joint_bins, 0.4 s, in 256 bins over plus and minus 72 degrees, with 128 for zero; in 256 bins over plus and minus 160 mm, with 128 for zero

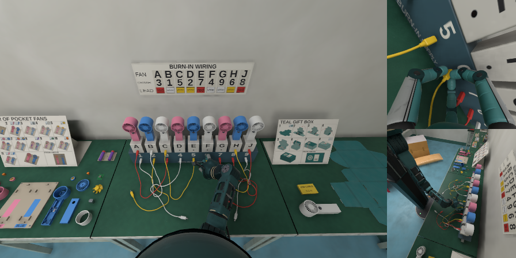R joints 23 16 77 45 -84 9, 607 -76 61, 85 9 -52, 37 -81 45, 10, tips 0 -18 150, 4 2 145, -16 9 151. Torso joints 720. Base. Head 0 46. Camera 111 0 816, 70 0 -72, 0 -100 0

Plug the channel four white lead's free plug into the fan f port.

129 125 134 128 125 130 45 128 125 130 138 134 134 125 129 129 128 128 128 128 128 128
